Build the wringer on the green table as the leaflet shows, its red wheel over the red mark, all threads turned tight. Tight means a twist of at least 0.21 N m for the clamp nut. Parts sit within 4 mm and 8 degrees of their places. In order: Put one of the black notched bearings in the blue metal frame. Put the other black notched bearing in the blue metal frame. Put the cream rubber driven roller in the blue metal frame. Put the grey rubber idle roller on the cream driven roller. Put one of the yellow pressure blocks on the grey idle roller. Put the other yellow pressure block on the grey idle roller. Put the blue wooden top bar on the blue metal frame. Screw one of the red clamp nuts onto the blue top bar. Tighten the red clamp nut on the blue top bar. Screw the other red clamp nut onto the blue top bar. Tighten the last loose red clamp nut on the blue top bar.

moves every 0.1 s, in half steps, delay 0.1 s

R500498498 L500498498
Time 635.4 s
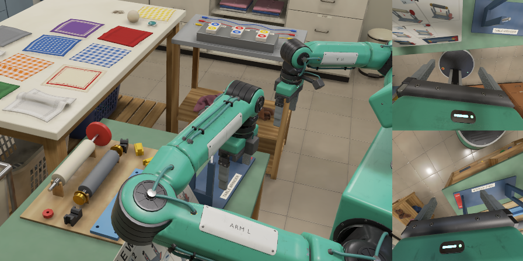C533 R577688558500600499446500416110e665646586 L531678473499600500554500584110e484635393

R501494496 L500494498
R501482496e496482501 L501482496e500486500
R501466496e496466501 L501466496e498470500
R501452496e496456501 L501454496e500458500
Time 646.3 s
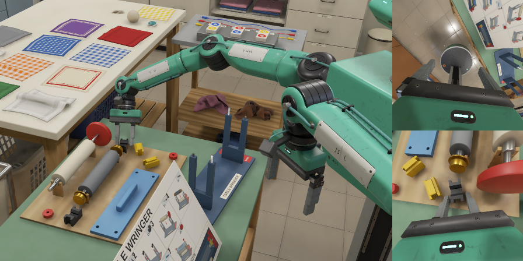C533 R444745592500580439400501502040e524655608 L553653428500600499451501587110e601610348

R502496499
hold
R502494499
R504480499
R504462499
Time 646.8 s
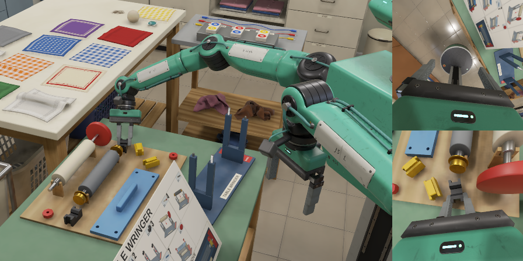C533 R444745591500580439400502502027e524655608 L553653428500600499451501587110e601610348

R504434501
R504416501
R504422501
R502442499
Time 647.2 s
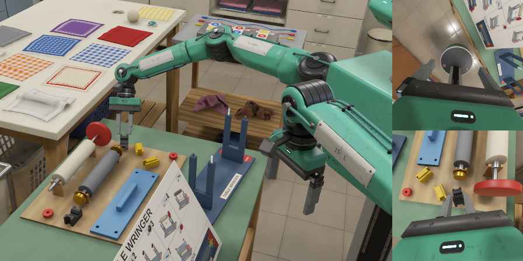C533 R444731592500580440400501502028e529649613 L553653428500600499451501587110e601610348

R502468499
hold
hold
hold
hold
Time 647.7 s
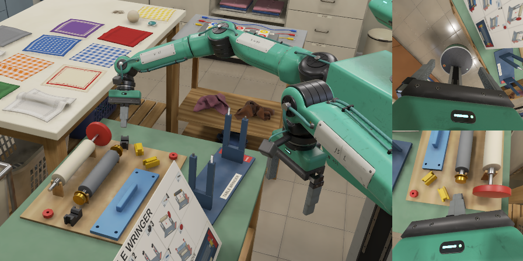C533 R444725591500580439400501502000e531646615 L553653428500600499451501587110e601610348

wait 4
R502504511500494500540
R501512521500490502500
R501524521500490502500
R502528517500490500500
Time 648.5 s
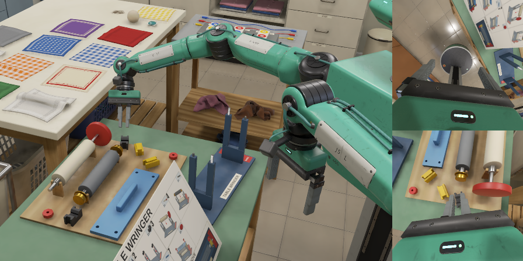C533 R444727594502579439400501498025e529648614 L553653428500600499451501587110e601610348

R502522509
R502510500
R504502501
R504498499
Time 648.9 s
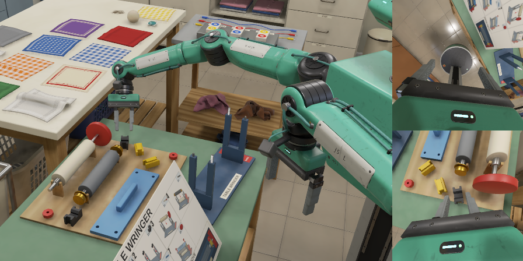C533 R444732596505579439400501494040e525651610 L553653428500600499451501587110e601610348

hold
hold
hold
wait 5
R502508500
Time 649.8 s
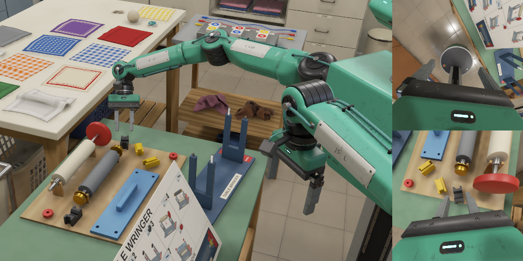C533 R444732596505579439400501494040e525651610 L553653428500600499451501587110e601610348

R504520501
R504536499
R502546499501502502500
R502542499
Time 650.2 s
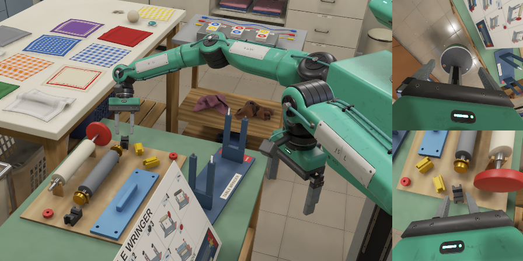C533 R444737597505579439400501494040e524654608 L553653428500600499451501587110e601610348

R502526500
R502516499500500500500
R503506497
R504500499
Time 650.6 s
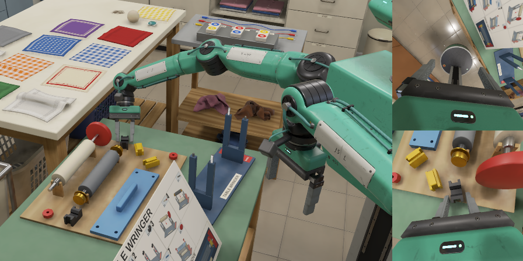C533 R444745596504580440400501494040e522658605 L553653428500600499451501587110e601610348

hold
R504498501500500500460
hold
R502496499
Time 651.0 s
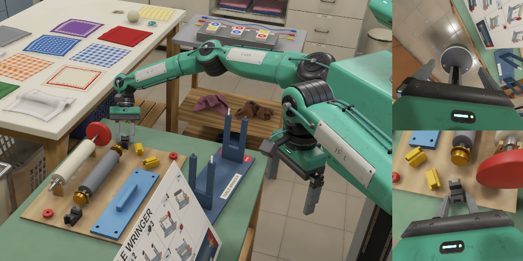C533 R444745597504580440400501494030e522659605 L553653428500600499451501587110e601610348

hold
R502488499
R502472499
R504448499
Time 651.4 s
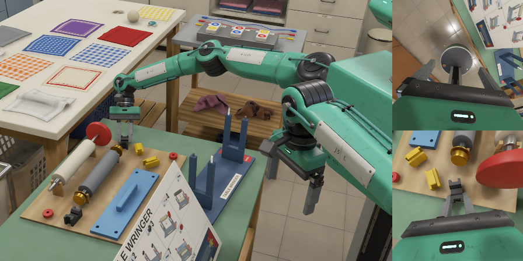C533 R444745596504580440400501494027e522659605 L553653428500600499451501587110e601610348

R506422499
R504418499
R504430499
R502454499
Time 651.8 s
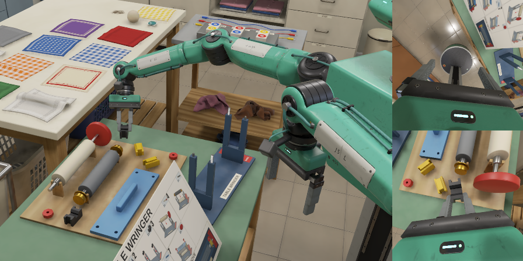C533 R444731597504580440400500494027e527650611 L553653428500600499451501587110e601610348

R502480499
hold
hold
hold
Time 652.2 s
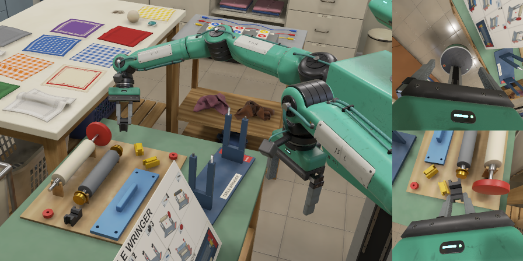C533 R444725596504580439400501494027e528648613 L553653428500600499451501587110e601610348

hold
R502482500
R506466499500498500500
R524458494500494500500
R546456489500488500500
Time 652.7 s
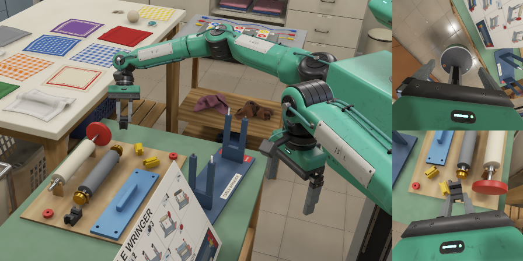C533 R444722597504580440400501494027e529647614 L553653428500600499451501587110e601610348

R576456486500478500500
R600456479498468500500
R613454476498464500500
R617454475500462500500
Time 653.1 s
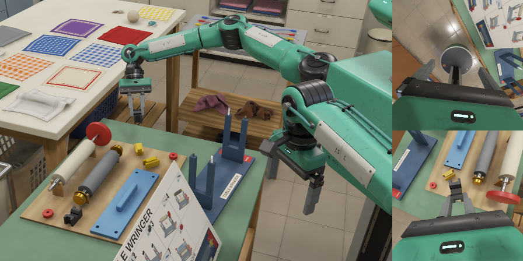C533 R459713593514580441402501478027e541641623 L553653428500600499451501587110e601610348

R619452476500462498500e568482533
R621452476499462498500e569488529
R619454478499462498500
R619454478499462498500
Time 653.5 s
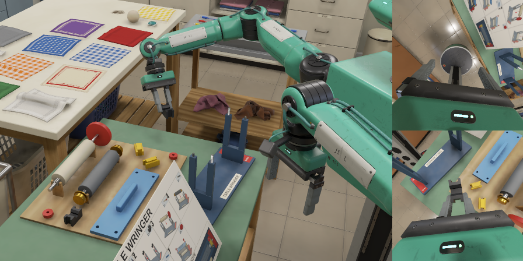C533 R485703588529580447412501452027e558636631 L553653428500600499451501587110e601610348

R619452478499462498500
R619452478499462498500
R616454479499462498500e559488510
R616454479498462500500e562492509
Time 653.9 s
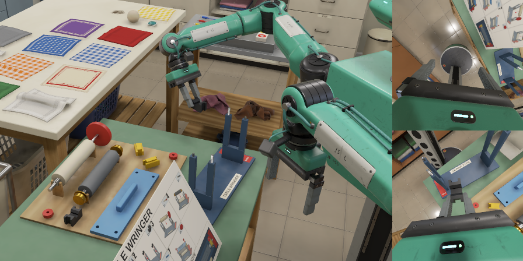C533 R510693583544579458429501429027e573631635 L553653428500600499451501587110e601610348

R605458482498466500500e552492505
R591464483500470498500e546492505
R569480486500478498500e529494501
R546500491499486498500e513480497
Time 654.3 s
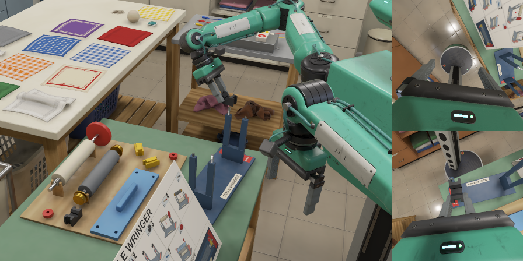C533 R533685579553579470450501414027e587629637 L553653428500600499451501587110e601610348

R526522496499492498500e499474496
R511532498e492486498
R504526499e492496500
R502516500e494500501
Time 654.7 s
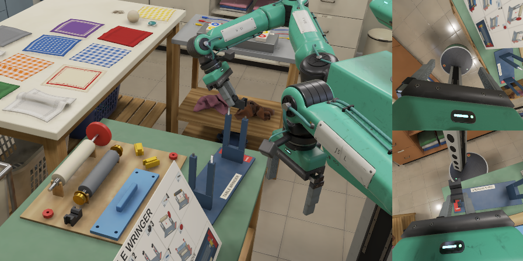C533 R539688578556579474456501410027e589625636 L553653428500600499451501587110e601610348

Re492500498
hold
hold
R502498499
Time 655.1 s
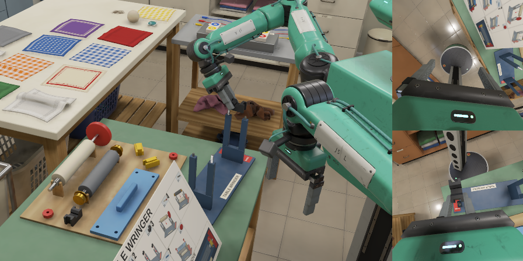C533 R539691578556579474456501410027e588625636 L553653428500600499451501587110e601610348

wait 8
R504500501
R504504501
R504508501
R504508501
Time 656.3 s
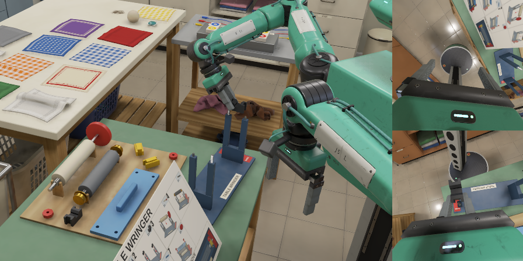C533 R539691578556579473456501410027e588625636 L553653428500600499451501587110e601610348

R504508501
R504508499
R504508499
R502508499
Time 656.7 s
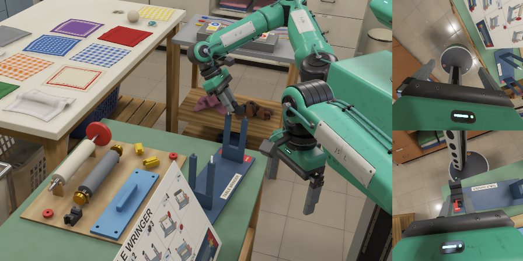C533 R539694578556579473456501410027e588625636 L553653428500600499451501587110e601610348

R502510499
R502510500
R502508500500498502500
R502508499
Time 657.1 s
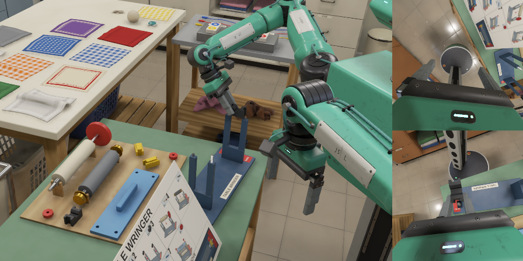C533 R539696578556579473456501410027e587625636 L553653428500600499451501587110e601610348

R502508499500500500500
R502508499
R502508500
R502508500
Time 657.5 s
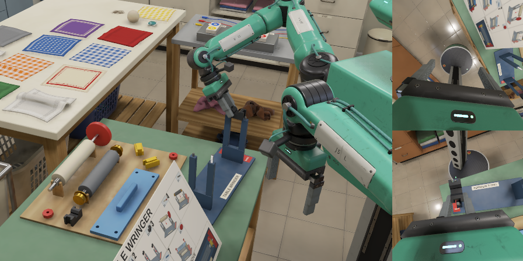C533 R539699578556579474456501410027e586625636 L553653428500600499451501587110e601610348

R504506499
hold
hold
R502498500
